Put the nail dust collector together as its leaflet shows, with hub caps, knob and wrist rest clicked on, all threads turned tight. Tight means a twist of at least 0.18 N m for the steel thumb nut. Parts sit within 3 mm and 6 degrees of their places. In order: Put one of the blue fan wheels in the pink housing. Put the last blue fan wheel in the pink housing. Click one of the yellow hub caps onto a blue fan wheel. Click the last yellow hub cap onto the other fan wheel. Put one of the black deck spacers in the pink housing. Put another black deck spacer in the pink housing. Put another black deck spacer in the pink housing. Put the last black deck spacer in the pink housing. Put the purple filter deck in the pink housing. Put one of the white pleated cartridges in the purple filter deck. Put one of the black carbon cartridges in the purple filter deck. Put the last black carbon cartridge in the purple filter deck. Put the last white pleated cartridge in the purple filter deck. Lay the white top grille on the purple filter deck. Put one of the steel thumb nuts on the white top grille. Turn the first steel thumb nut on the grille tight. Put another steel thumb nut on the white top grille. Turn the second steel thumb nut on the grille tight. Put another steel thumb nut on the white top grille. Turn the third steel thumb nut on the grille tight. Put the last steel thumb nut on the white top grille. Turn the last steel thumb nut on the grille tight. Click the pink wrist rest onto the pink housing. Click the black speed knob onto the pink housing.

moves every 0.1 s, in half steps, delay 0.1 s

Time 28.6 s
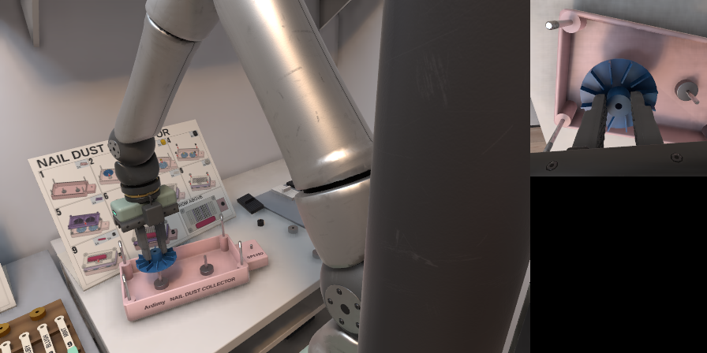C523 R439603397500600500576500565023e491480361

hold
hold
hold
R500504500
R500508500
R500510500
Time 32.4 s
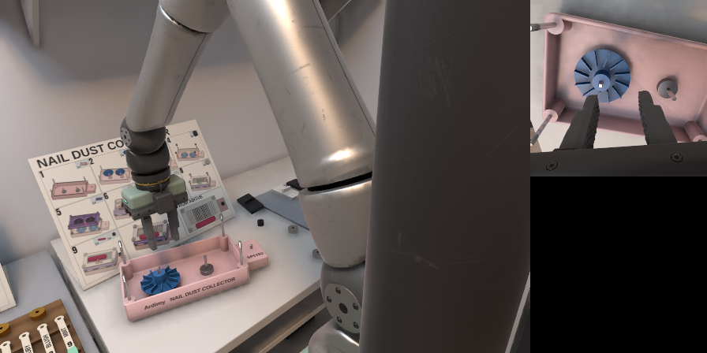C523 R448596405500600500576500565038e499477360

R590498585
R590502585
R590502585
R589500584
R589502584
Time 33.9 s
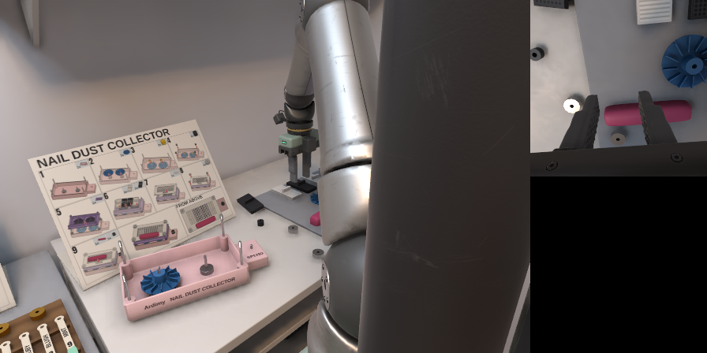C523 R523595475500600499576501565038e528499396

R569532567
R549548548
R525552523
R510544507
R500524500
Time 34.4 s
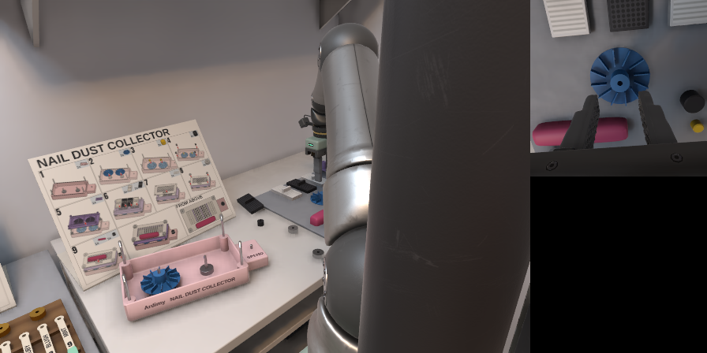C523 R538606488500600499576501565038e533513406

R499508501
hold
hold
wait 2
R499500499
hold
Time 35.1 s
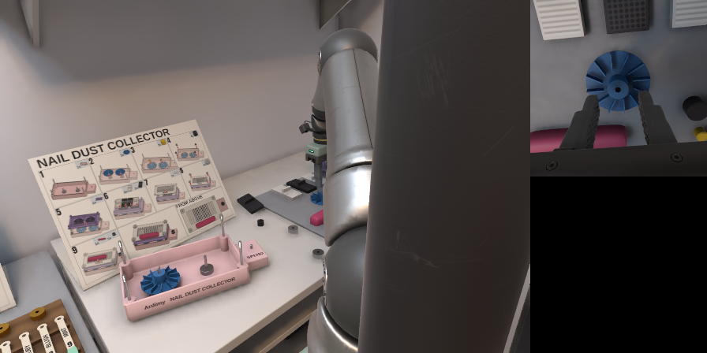C523 R538608488500600500576500565038e533513406

hold
hold
R500520500
R500540500
R500544500
R500534500
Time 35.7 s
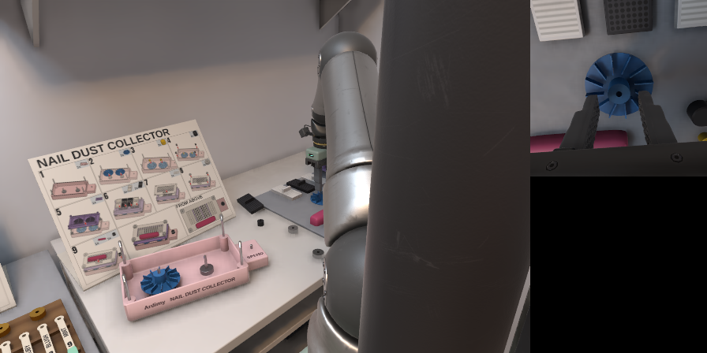C523 R537614488500600500576500565038e533516407

R500518500
R500506500
hold
R500500500500500500462
hold
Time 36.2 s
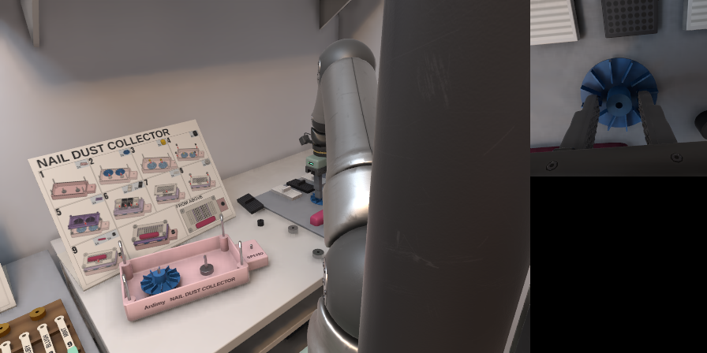C523 R537617488500600500576500565036e533517408

hold
hold
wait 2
R494478494
R485456484
R460446458
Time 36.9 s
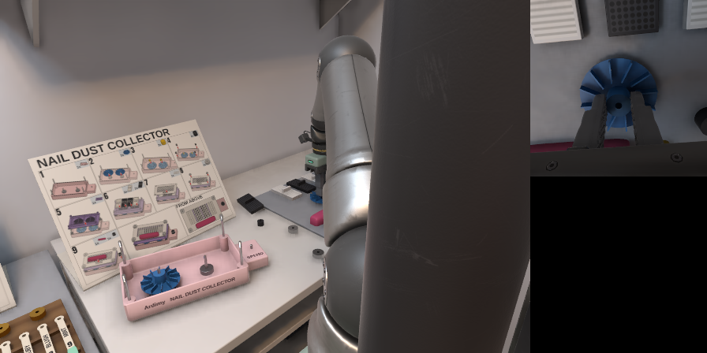C523 R536612487500600500576500565023e532513406

R438452432
R423460416
R420468411e470428440
R418474409
R418474409
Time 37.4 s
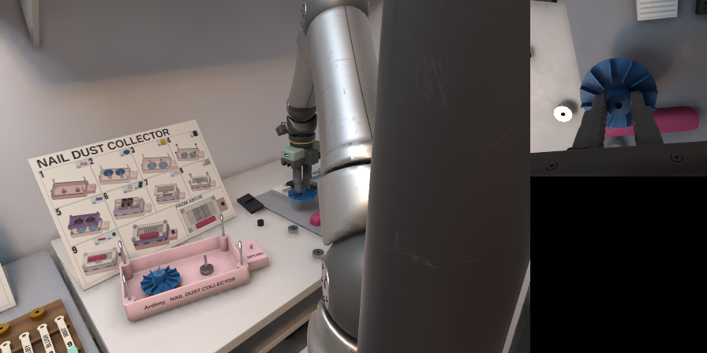C523 R515602465500600500576500565023e523493390

R416474409
R416474409
R416474409
R418474409
R418474409
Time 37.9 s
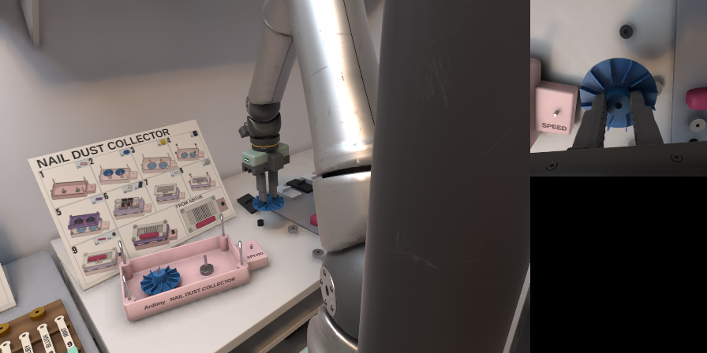C523 R492595440500600500576500565023e514480372

R417474411
R416474409
R418476409
R423488413
R429506424
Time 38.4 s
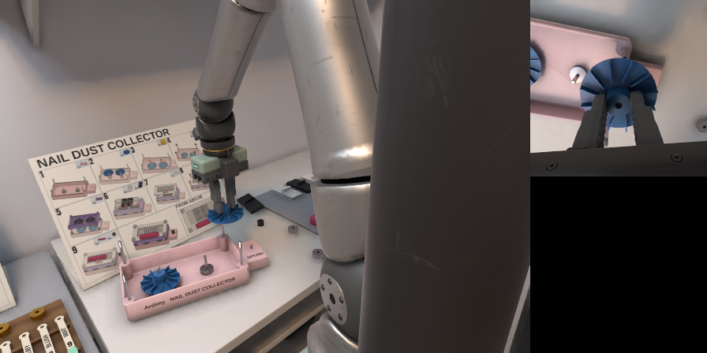C523 R469589415500600500576500565023e508473357

R450538448
R474564473
R490564490
R497548497
R501526499
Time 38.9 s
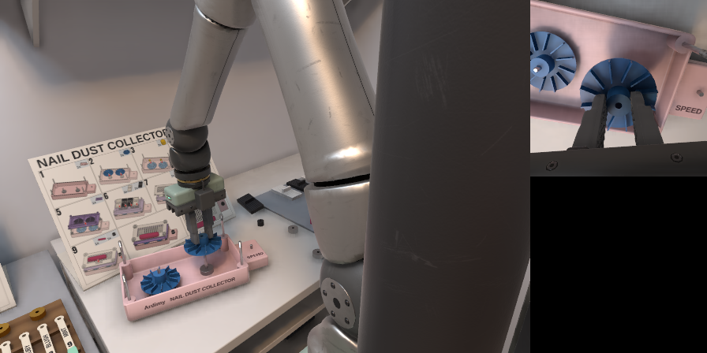C523 R461602407500600500576500565023e502477362

hold
hold
hold
R499502501
R499504501
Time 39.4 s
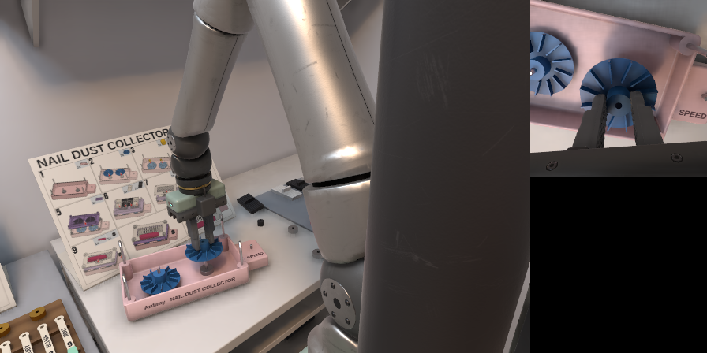C523 R461603407500600500576500565023e501477362

R500508500
R501510501
R501510501
R499510501
R500510500
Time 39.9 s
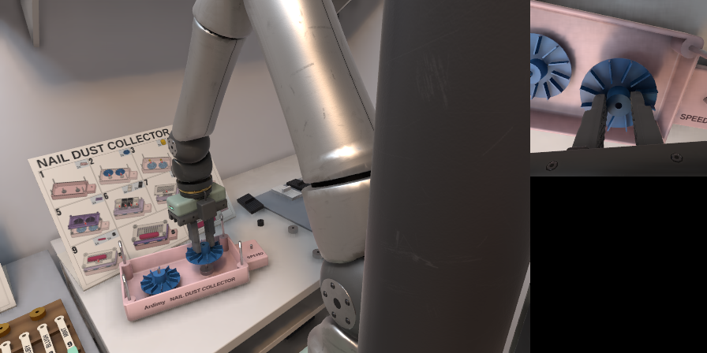C523 R461606407500600500576500565023e500478364

R500512500
R500510500
R500510500
R500510500
R500510500
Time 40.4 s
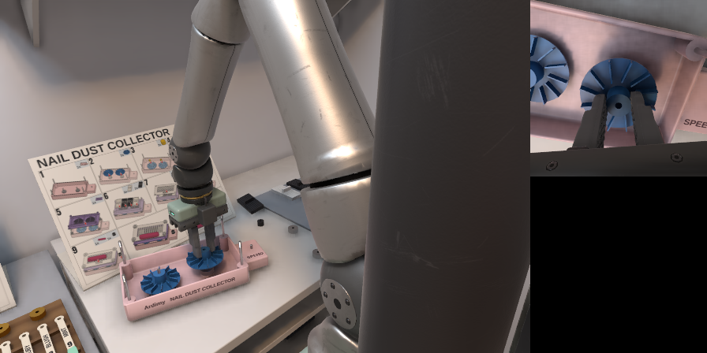C523 R461609407500600500576500565023e499479366

R500510500
R500510500
R500510500
R500510500
R500510500
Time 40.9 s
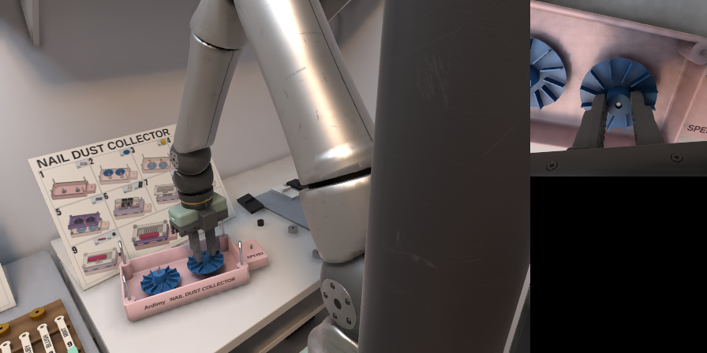C523 R461612407500600500576500565023e498481367

R500510500
R500512500
R500512500
R500510500
hold
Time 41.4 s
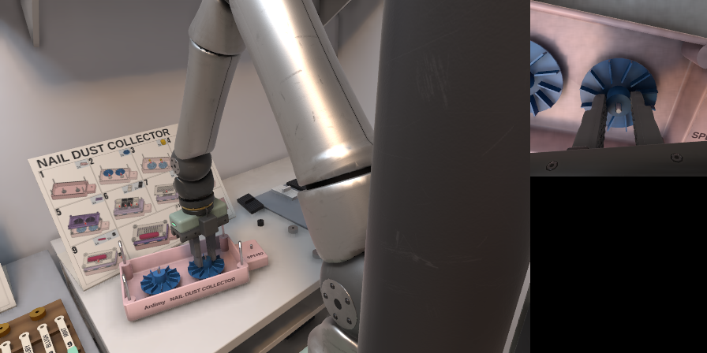C523 R461615407500600500576500565023e496482369

hold
R500500500
hold
hold
hold
R500500500500500500511
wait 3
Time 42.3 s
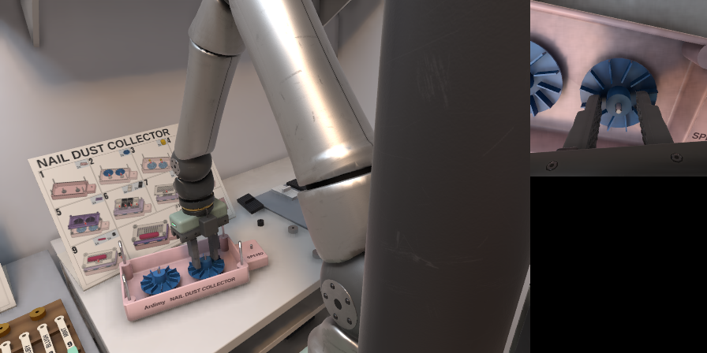C523 R461615407500600500576500565034e496482369

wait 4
R500502500
hold
R501500501
hold
hold
R500476500
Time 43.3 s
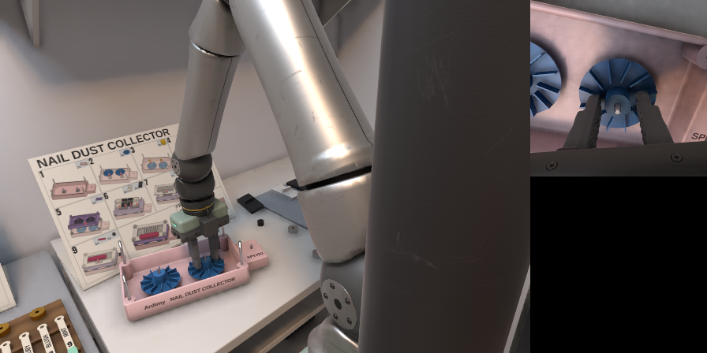C523 R462615408500600500576500565034e496482369

R504450504500500500496
R532436525
R560438548
R584460564500500500500
R596488574
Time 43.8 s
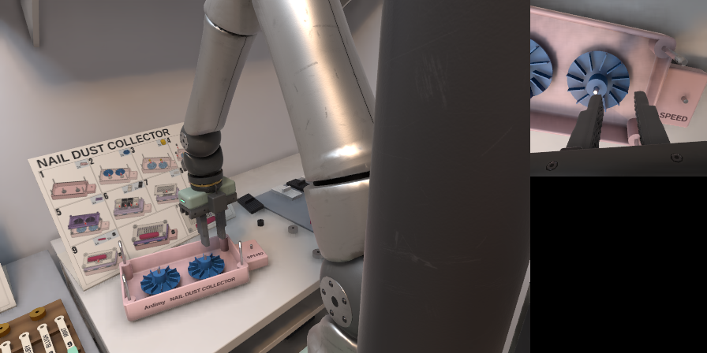C523 R471601415500600500576500565030e507476364

R602500580
R603502579
R603502579
R602502580
R602500580
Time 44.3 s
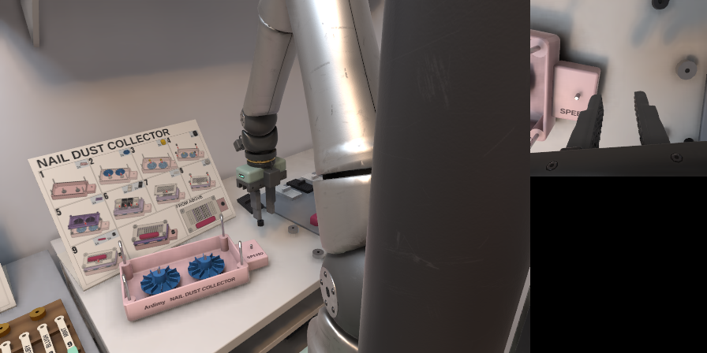C523 R499601436500600500576500566030e518480374

R603502579
R600502578
R600502578
R602502580
R602502580
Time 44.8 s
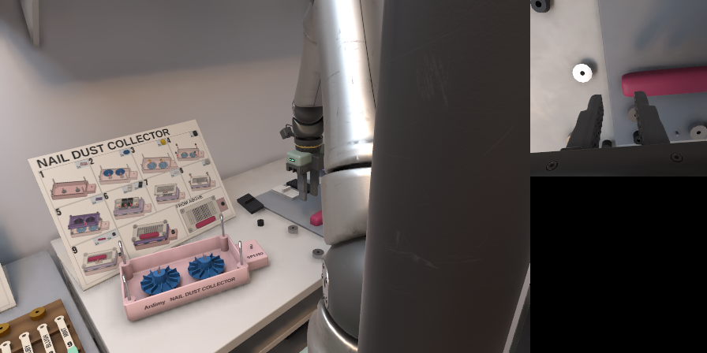C523 R528601458500600500576500566030e530490387

R602502580
R600506576
R589520567
R574536557
R544544538
